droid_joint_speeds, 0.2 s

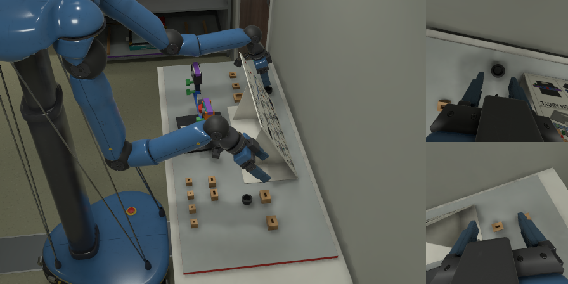R joints 8 1 117 0 -76 0, 567 -290 188, 67 -9 -73, -14 -99 -1, 83. L joints 8 35 57 2 -75 -8, 696 293 86, 30 1 -95, 1 -100 -1, 52. Torso joints 711. Base. Camera 266 -1349 1348, 9 71 -70, 99 -13 0

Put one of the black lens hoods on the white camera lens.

[0.05, 0.04, -0.10, 0.03, 0.06, -0.05, 0.12, -0.02, 0.10, -0.25, 0.00, 0.09, -0.01, 0.44, 0.000, 0.000, 0.000, 0.00]
